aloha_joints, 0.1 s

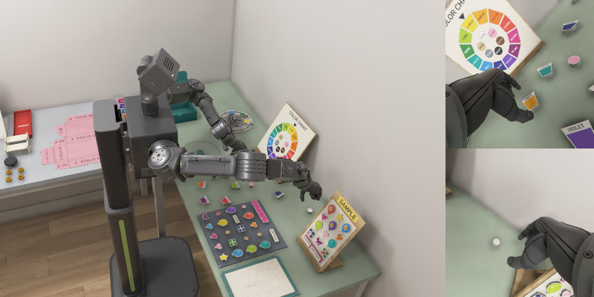R joints -63 143 33 88 76 -28 65, 633 -268 116, 0 0 -100, 100 -1 0, 26, tips 13 12 104, 13 66 105, 5 36 63, -8 33 56, -18 33 50. L joints 67 42 -92 125 29 -81 87, 456 92 50, 0 -2 -100, -100 2 0, 34, tips 12 -7 105, 13 -71 106, 5 -36 62, -8 -34 55, -18 -33 50. Torso joints 725. Base. Camera -49 -1219 1265, 24 74 -64, 96 -27 5
[1.174, 0.740, -1.614, 2.174, 0.498, -1.407, 1.525, 0.42, 0.012, -0.007, 0.105, 0.013, -0.071, 0.106, 0.005, -0.036, 0.062, -0.008, -0.034, 0.055, -0.018, -0.033, 0.050, -1.102, 2.501, 0.577, 1.531, 1.321, -0.485, 1.135, 0.33, 0.013, 0.012, 0.104, 0.013, 0.066, 0.105, 0.005, 0.036, 0.063, -0.008, 0.033, 0.056, -0.018, 0.033, 0.050, 0.725, 0.000, 0.000, 0.000]

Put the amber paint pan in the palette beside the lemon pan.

[1.251, 0.695, -1.732, 2.125, 0.503, -1.392, 1.618, 0.43, 0.012, -0.007, 0.105, 0.013, -0.072, 0.106, 0.005, -0.036, 0.062, -0.008, -0.034, 0.055, -0.018, -0.033, 0.050, -1.102, 2.500, 0.577, 1.532, 1.320, -0.484, 1.135, 0.33, 0.013, 0.012, 0.104, 0.013, 0.066, 0.105, 0.006, 0.036, 0.062, -0.008, 0.033, 0.056, -0.018, 0.033, 0.050, 0.725, 0.000, 0.000, 0.000]
